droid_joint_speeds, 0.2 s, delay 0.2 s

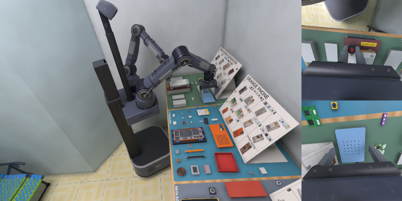R joints 20 43 15 86 -37 55 -52, 528 -299 48, 0 1 -100, -91 42 1, 97. L joints -42 37 0 115 -21 44 35, 323 -25 100, 0 -1 -100, 42 91 -1, 21. Torso joints 497. Base. Camera -142 -1081 766, 21 79 -57, 91 -37 -19

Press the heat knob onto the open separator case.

[0.00, 0.00, 0.00, 0.00, 0.00, 0.00, 0.00, 0.12, 0.02, 0.11, -0.04, 0.04, -0.05, -0.16, 0.02, 1.00, 0.000, 0.000, 0.000, 0.00]
